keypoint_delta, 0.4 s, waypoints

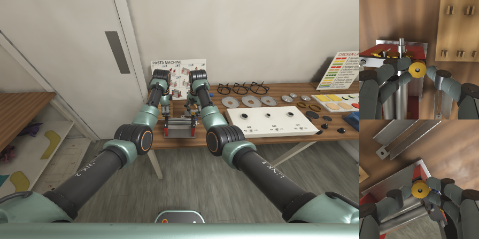R 82 540 522, 0 100 1, 90 1 -45, 21, tips 0 -20 145, 12 18 146, -12 19 146. L -81 539 524, 0 100 0, -2 0 100, 20, tips 0 19 145, 12 -19 147, -12 -18 147. Base. Head 0 49. Camera 671, 0 76 65, 100 0 0

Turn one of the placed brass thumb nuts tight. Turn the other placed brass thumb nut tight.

R499500498498501460505500539t500497500i500503500m500502500 L500500499469501497528501504t500503500i500497499m500495499 B500500500 E500500
